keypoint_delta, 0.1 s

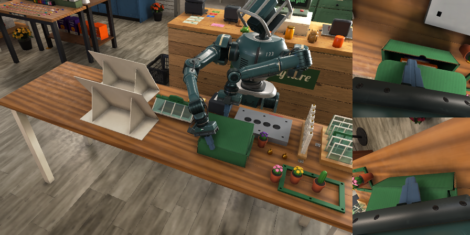R 166 878 896, 37 87 -33, -79 48 38, 0. L 249 815 1057, -9 98 -19, 91 0 -42, 0. Base. Camera 960, 0 62 79, 100 0 0

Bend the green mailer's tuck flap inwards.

R501502501502501501501500501 L503480505499500499498500499 B500500500
